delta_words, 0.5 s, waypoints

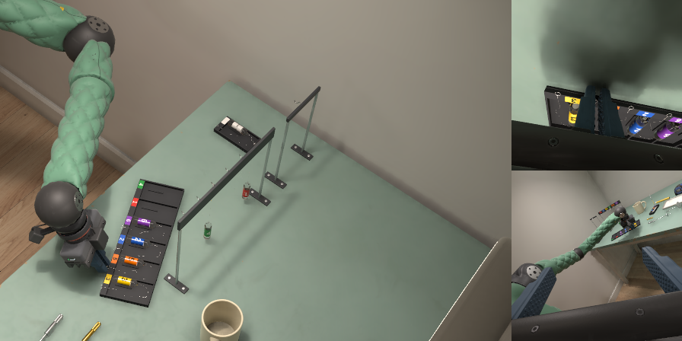R -1062 1157 921, 99 7 9, 5 43 -90, 110. L -149 1538 864, 36 93 -7, 20 -1 98, 6. Camera 1555, 9 80 59, 99 -11 0

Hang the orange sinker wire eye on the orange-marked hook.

R away 1 tipaway 0 L right 34 up 104 away 30 tipaway 10 cw 29 tipright 8 open 1
